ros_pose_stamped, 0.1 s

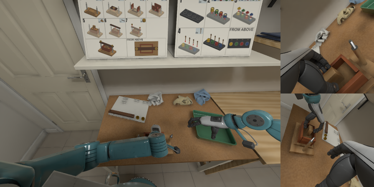R 413 -266 192, 0 0 -100, 42 91 0, 96, tips 15 -12 123, 21 106 124, 4 106 125. L 368 -32 108, 0 -1 -100, -99 -12 0, 40, tips 15 -19 125, 21 -75 126, 4 -75 126. Base. Head 11 43. Camera 125 15 686, 72 13 -68, 18 -98 0
right_pose: {position: {x: 0.4128, y: -0.2656, z: 0.1919}, orientation: {x: -0.216, y: -0.976, z: -0.001, w: 0.001}}
right_gripper: {position: 0.0960}
right_thumb: {thumb_x: 0.0150, thumb_y: -0.0120, thumb_z: 0.1231}
right_index: {index_x: 0.0212, index_y: 0.1056, index_z: 0.1243}
right_middle: {middle_x: 0.0041, middle_y: 0.1063, middle_z: 0.1253}
left_pose: {position: {x: 0.3682, y: -0.0319, z: 0.1079}, orientation: {x: 0.749, y: -0.662, z: 0.005, w: 0.006}}
left_gripper: {position: 0.0403}
left_thumb: {thumb_x: 0.0154, thumb_y: -0.0192, thumb_z: 0.1247}
left_index: {index_x: 0.0210, index_y: -0.0745, index_z: 0.1256}
left_middle: {middle_x: 0.0044, middle_y: -0.0745, middle_z: 0.1256}
base: {forward: 0.0000, left: 0.0000, turn_left: 0.000}
head: {pan: 0.184, tilt: 0.753}

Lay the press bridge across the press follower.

left_pose: {position: {x: 0.3682, y: -0.0319, z: 0.1149}, orientation: {x: 0.749, y: -0.662, z: 0.005, w: 0.006}}
left_gripper: {position: 0.0428}
left_thumb: {thumb_x: 0.0154, thumb_y: -0.0172, thumb_z: 0.1247}
left_index: {index_x: 0.0210, index_y: -0.0765, index_z: 0.1256}
left_middle: {middle_x: 0.0044, middle_y: -0.0765, middle_z: 0.1257}
